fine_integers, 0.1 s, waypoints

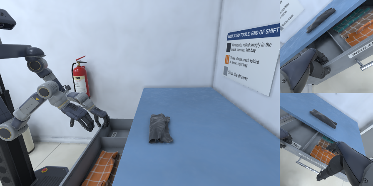R 548 -144 907, -7 17 -98, 100 0 -7, 95, tips 15 -8 124, 21 101 125, 4 102 125, -13 102 122, -28 101 104. L 565 70 775, 7 -5 -100, -100 0 -7, 11, tips 15 -37 124, 22 -62 126, 4 -63 125, -12 -64 121, -28 -60 109. Base. Camera 926 -783 1282, -11 95 -30, 99 10 -4
54773,-14362,90709,-21039,-20952,-1065,9506,1464,-845,12413,2115,10140,12523,376,10181,12505,-1272,10214,12168,-2787,10109,10410,56497,7045,77480,-22043,22137,-1320,1101,1491,-3652,12405,2158,-6205,12573,363,-6301,12515,-1226,-6378,12102,-2750,-5969,10921,0,0,0

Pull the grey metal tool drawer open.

54748,-14330,90690,-21042,-20955,-1070,9485,1474,-865,12419,2107,10126,12562,446,10197,12501,-1263,10151,12161,-2797,10042,10484,56311,7020,77508,-22169,22190,-1316,0,1599,-5381,11785,2019,-5007,12172,388,-5824,12337,-1214,-6258,12089,-2732,-5827,10920,-939,1,0
